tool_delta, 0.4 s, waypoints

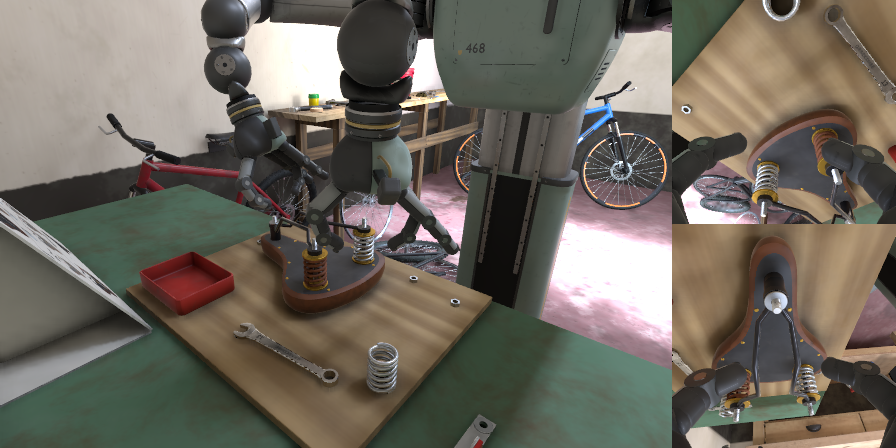R -96 235 653, 36 91 -20, 60 -7 79, 54, tips 0 -37 133, 23 102 129, 0 35 135, -23 100 131. L 38 222 440, -1 99 11, -100 0 -5, 55, tips 0 37 133, 23 -102 129, 0 -35 136, -23 -98 133. Base. Camera 368, 0 40 92, 100 0 0

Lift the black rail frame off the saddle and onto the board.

R500500500500500500499t500500500i500500500m500501501r500503497 L392545513500491447499t500500500i500500500m500500500r500495495 B500500500
